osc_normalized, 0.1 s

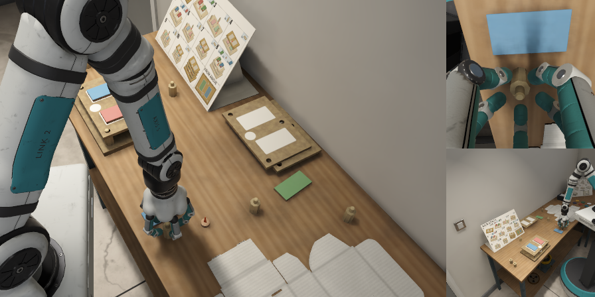R 305 201 55, -1 0 -100, 81 -59 0, 40, tips 0 -30 147, 26 -8 147, 16 22 147, -16 22 146, -26 -8 146. Base. Camera 306 -334 984, 15 62 -77, 98 -19 4

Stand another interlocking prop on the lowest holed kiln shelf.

[-0.002, -0.003, -0.037, 0.006, -0.011, 0.000, 0.65, 0.000, 0.023, 0.000, -0.021, 0.007, 0.001, -0.014, -0.014, 0.001, 0.014, -0.020, 0.000, 0.020, 0.007, 0.000, 0.000, 0.000, 0.000]
